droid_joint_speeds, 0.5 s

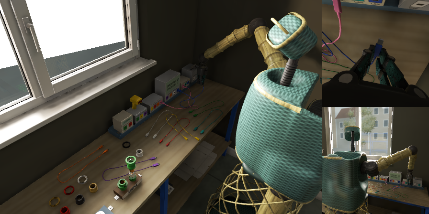R joints 123 43 14 86 -51 -47 20, 770 -537 118, -1 0 -100, -18 -98 1, 15. Torso joints 788. Camera -109 1064 1162, 52 -62 -59, -77 -64 1

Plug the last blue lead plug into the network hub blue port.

[-0.27, -0.06, 0.23, -0.30, 0.02, -0.07, -0.42, 1.00, 0.000]
